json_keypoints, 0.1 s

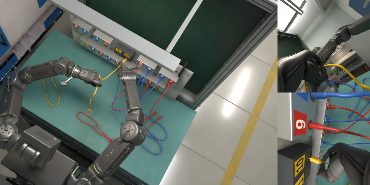R 710 -17 262, 59 77 -22, 0 -27 -96, 0, tips 15 30 91, 16 44 92, 6 38 53, -8 36 46, -18 35 42. L 494 -13 356, 10 -73 -68, -14 66 -73, 0, tips 15 -38 89, 15 -51 90, 5 -38 53, -9 -36 47, -18 -35 42. Base. Camera 16 -312 1710, 38 8 -92, 49 -86 13
{"right": {"points": [638.5, -109.7, 288.7, 709.9, -14.1, 271.9, 709.8, -19.6, 252.6], "thumb": [14.8, 30.1, 90.6], "index": [16.4, 43.7, 92.2], "middle": [5.6, 37.9, 52.7], "ring": [-8.4, 36.2, 46.3], "little": [-18.3, 35.1, 42.2]}, "left": {"points": [482.3, 74.4, 437.2, 492.6, -6.5, 348.6, 495.4, -19.7, 363.3], "thumb": [15.0, -38.2, 89.5], "index": [15.3, -51.2, 90.0], "middle": [5.2, -37.6, 52.8], "ring": [-8.9, -35.7, 46.7], "little": [-18.5, -35.3, 42.5]}, "base": [0.0, 0.0, 0.000]}

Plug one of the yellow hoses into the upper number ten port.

{"right": {"points": [641.4, -115.8, 295.4, 712.8, -20.3, 278.8, 712.8, -25.7, 259.5], "thumb": [16.8, 47.1, 80.6], "index": [19.4, 27.7, 80.2], "middle": [5.6, 37.9, 52.8], "ring": [-8.5, 36.3, 46.0], "little": [-17.7, 34.4, 42.9]}, "left": {"points": [482.9, 73.9, 437.1, 493.0, -6.9, 348.4, 495.9, -20.2, 363.1], "thumb": [17.6, -51.5, 80.5], "index": [18.0, -38.3, 83.7], "ring": [-8.6, -35.6, 46.9], "little": [-18.1, -35.3, 42.5]}, "base": [0.0, 0.1, 0.000]}
